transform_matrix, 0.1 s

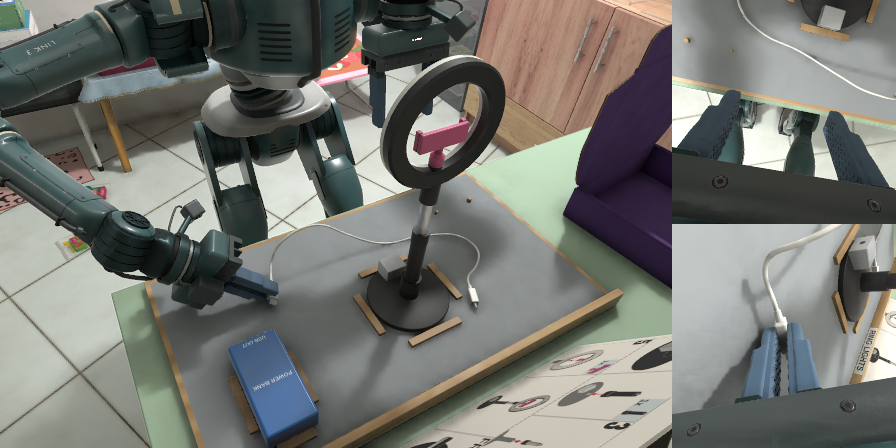R 446 -229 33, 27 75 -60, 21 56 80, 8. L 388 22 234, 15 0 -99, -1 -100 0, 71. Base. Camera 878 -368 598, -62 36 -69, 48 88 3
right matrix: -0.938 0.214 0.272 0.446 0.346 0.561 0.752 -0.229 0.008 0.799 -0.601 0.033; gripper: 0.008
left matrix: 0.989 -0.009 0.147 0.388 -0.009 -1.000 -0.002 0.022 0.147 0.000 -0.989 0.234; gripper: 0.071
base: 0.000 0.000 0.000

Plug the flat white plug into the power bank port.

right matrix: -0.864 0.321 0.389 0.452 0.504 0.541 0.673 -0.229 0.006 0.777 -0.629 0.039; gripper: 0.000
left matrix: 0.989 -0.009 0.148 0.388 -0.009 -1.000 -0.002 0.022 0.148 0.001 -0.989 0.234
